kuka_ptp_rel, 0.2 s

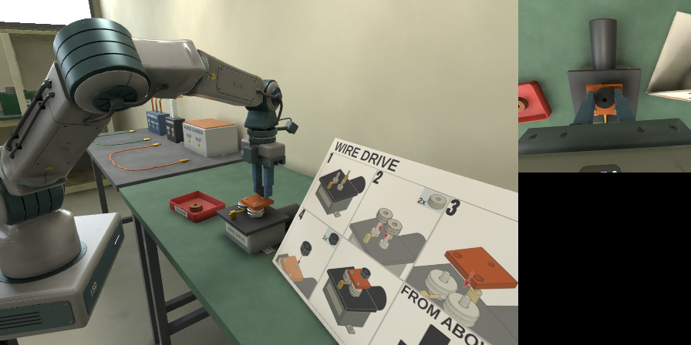R joints 46 53 81 101 -54 76 -161, 554 37 976, -1 0 -100, 47 -88 0, 29. Torso joints 486. Camera 419 -656 1256, 17 93 -32, 98 -19 -2

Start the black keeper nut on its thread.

PTP_REL {A1 -0.16, A2 0.19, A3 -0.30, A4 0.11, A5 -0.22, A6 -0.28, A7 0.12}
GRIP(19.0)
